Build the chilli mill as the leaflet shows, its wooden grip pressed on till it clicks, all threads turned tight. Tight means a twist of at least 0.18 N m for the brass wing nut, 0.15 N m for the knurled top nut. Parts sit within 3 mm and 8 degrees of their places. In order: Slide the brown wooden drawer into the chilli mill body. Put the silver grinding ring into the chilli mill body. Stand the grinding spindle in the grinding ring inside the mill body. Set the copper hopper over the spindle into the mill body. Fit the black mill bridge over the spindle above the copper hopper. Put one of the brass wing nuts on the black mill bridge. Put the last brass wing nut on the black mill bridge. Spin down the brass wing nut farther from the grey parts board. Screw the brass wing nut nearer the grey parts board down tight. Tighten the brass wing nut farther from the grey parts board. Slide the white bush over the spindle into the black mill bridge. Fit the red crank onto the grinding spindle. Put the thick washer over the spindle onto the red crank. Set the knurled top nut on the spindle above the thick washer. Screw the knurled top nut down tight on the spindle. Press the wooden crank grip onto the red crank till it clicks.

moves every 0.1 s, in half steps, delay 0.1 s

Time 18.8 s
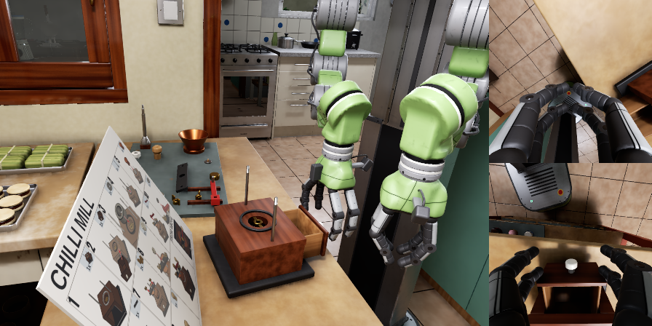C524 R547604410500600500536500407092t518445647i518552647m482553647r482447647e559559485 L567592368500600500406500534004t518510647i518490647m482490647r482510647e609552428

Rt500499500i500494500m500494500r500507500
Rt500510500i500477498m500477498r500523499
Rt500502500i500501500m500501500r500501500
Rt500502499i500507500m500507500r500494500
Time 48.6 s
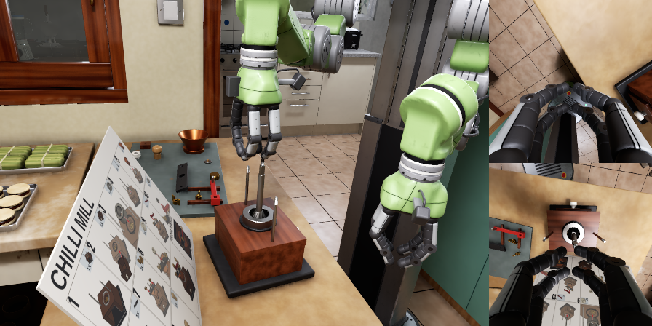C524 R503558400500600500540500408019t518483646i518517646m482514646r482487645e536521466 L567592368500600501406500534004t518510647i518490647m482490647r482510647e609553428

R459500627t500483501i500517501m500519501r500480501
R457522632t500483500i500518500m500519500r500480500
R457534631t500483500i500518500m500519500r500481500
R459538627t500483500i500519500m500519500r500481500
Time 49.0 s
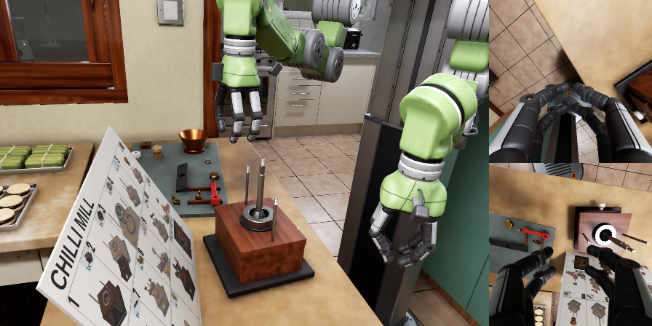C524 R496560423500600499540499408056t518464647i518536647m482535647r482465647e536524481 L566592368500600500406500534004t518510647i518490647m482490647r482510647e609553428

R460540625t500482500i500518500m500519500r500481500
R461540628t501482500i500518500m500519500r500482500
R461540628t501487500m500514500r500486500
R458540629i500507499m500508499e511536563
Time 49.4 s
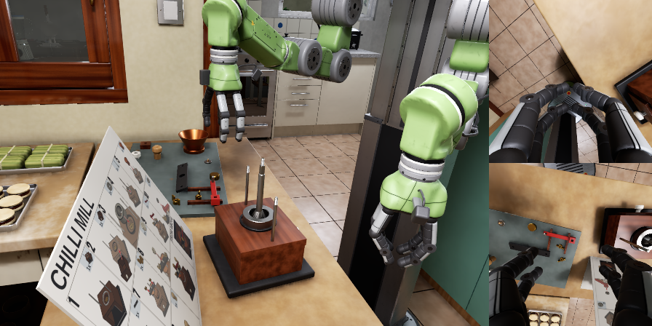C524 R486568451500600499540499408106t519439647i518561647m482560647r482440647e539533502 L566592368500600500406500533004t518510647i518490647m482490647r482510647e609553428

R459540627e509538558
R459540627
R459538627
R461540628
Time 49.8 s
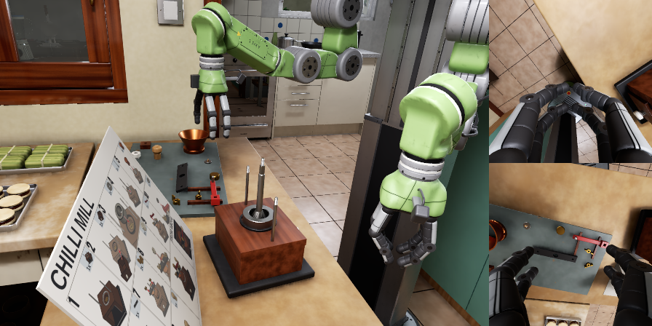C524 R478576477500600499540499408111t519436647i518563646m482563646r482437647e541540513 L566592368500600500406500533004t518510647i518490647m482490647r482510647e609553428

R462540626
R460540625
R459540627
R459538627
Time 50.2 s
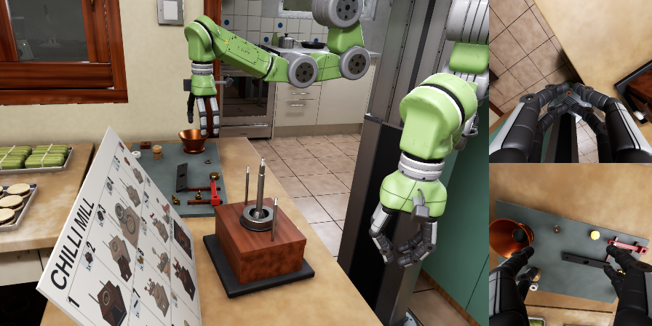C524 R469585503500600500540499408111t519436647i518563646m482563646r482437647e541544521 L566592368500600500406500533004t518510647i518490647m482490647r482510647e609553428

R461538624
R464536618
R466536608
R475534577
